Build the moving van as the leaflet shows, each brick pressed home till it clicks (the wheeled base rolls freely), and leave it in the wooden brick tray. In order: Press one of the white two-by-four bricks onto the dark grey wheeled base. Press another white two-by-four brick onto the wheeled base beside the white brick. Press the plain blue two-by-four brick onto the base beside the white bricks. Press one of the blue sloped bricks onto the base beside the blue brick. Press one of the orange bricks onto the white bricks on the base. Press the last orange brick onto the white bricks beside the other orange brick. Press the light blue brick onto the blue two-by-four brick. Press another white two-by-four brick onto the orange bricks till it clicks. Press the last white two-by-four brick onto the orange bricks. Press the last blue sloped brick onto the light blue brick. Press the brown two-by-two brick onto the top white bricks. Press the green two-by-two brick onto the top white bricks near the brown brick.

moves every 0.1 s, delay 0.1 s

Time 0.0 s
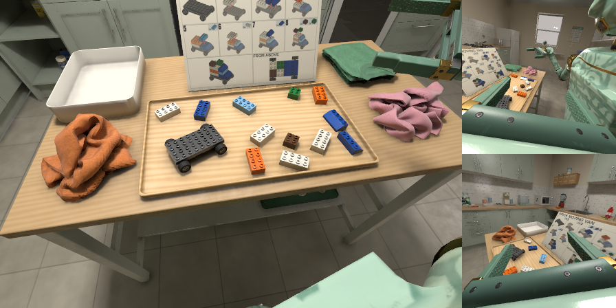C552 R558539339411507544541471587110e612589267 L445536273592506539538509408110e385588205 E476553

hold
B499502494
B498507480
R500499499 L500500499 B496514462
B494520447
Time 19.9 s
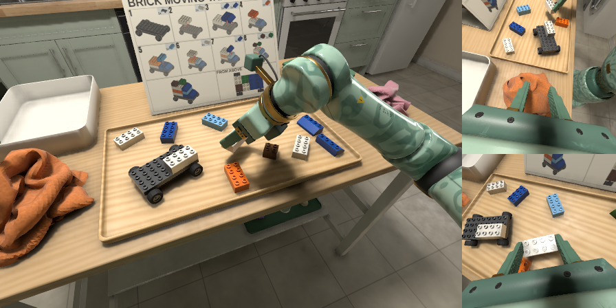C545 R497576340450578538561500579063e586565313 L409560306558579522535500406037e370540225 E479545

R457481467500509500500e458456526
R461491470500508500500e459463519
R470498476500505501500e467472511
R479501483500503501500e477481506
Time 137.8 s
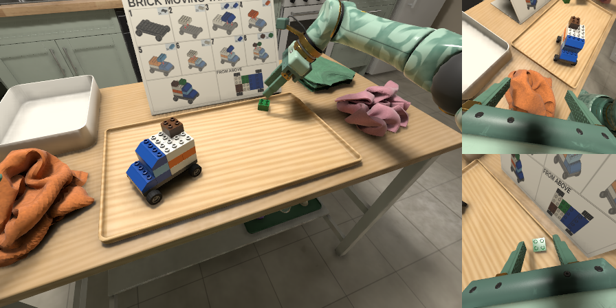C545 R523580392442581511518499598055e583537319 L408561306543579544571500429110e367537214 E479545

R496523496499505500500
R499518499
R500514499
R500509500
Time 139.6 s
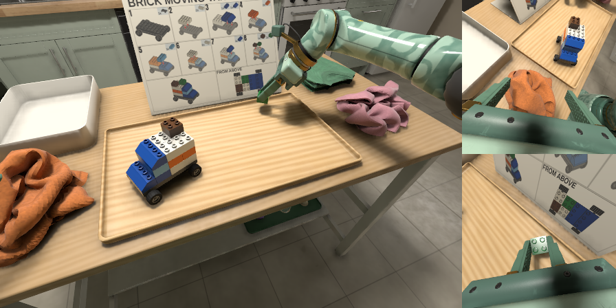C545 R518579387444581517529500596031e589536316 L408561306543579544571500429110e367537214 E479545

R471459464499510500500
R465465457500511500500
R463472453500511500500
R461478451499511500500
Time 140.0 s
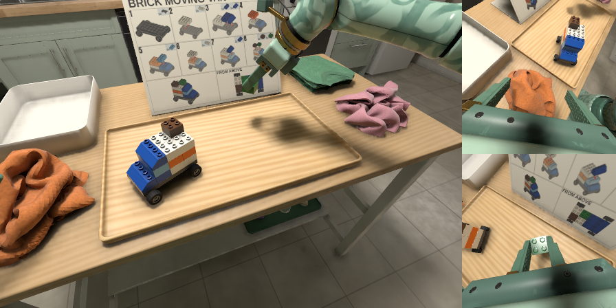C545 R505564371447581526544499590031e592527314 L408561306543579544571500429110e367537214 E479545

R460483450499511500500
R459487449499511500500
R459491449499511500500
R459494450500511500500
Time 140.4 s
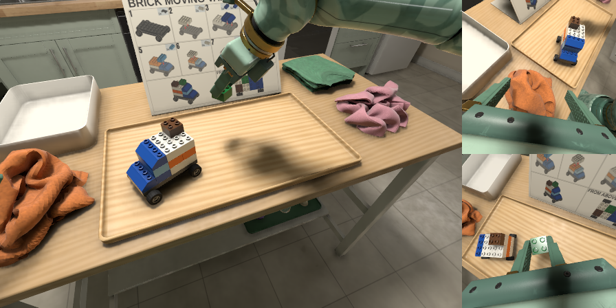C545 R488559350452581534557500582031e585520315 L408561306543579544571500429110e367537214 E479545

R460497450500511500500
R463499454500510501500
R468500460499509501500e460482501
R476501470499506500500e467486500
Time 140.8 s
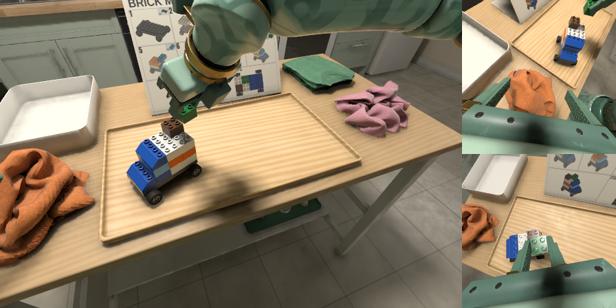C545 R472558331457581540568500573031e568512317 L408561306543579544571500429110e367537214 E479545

R483501478500504500500
R491501488
R497500496500501500500
hold
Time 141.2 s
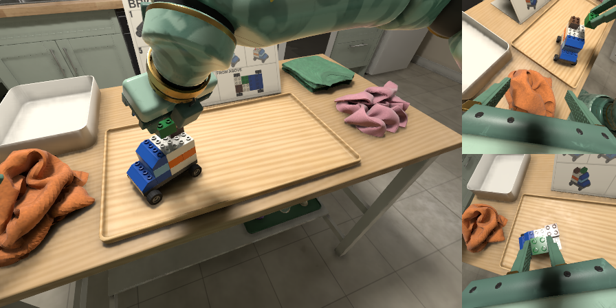C545 R468559325459581542571500570031e561510317 L408561306543579544571500429110e367537214 E479545

R501499500
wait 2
R500505498
R500512496500501500500
R500516497
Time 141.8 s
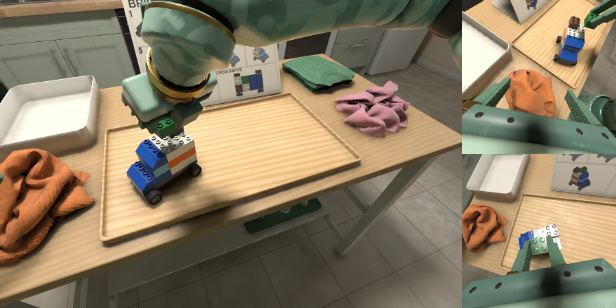C545 R468560325459581542571500570031e561511318 L408561306543579544571500429110e367537214 E479545

R500515499
R501511500
R501507501
hold
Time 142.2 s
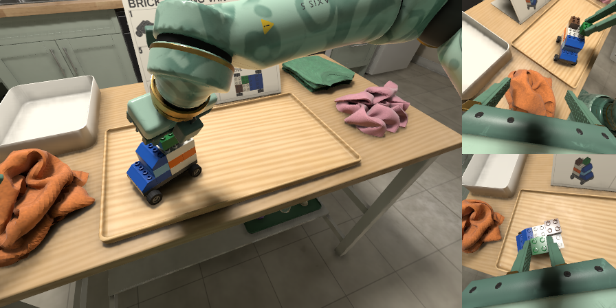C545 R468566325459581542572500570031e560514319 L408561306543579544571500429110e367537214 E479545

hold
hold
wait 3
R500501501
R500502502
